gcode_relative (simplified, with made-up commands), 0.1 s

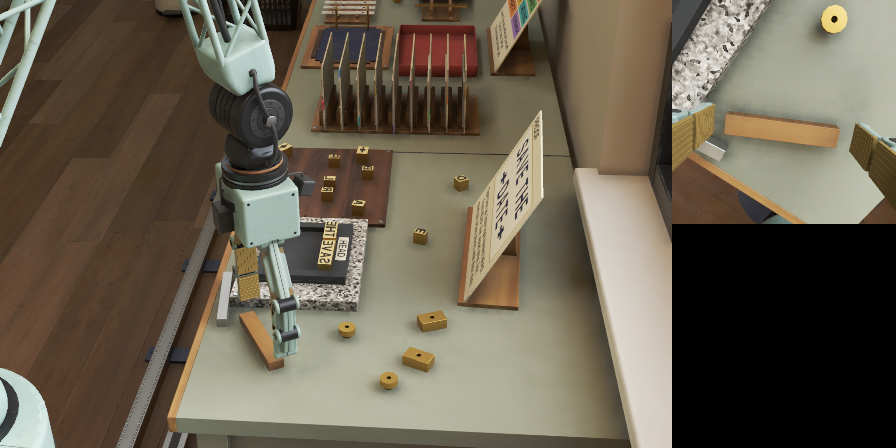R 346 -343 36, 0 -1 -100, -84 -54 0, 144. Base. Camera -830 -664 923, 84 15 -51, 17 -99 -2

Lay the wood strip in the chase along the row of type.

G91 G1 X-1.1 Y1.1 Z-4.8 A0.0 B0.0 C0.0 S144.3
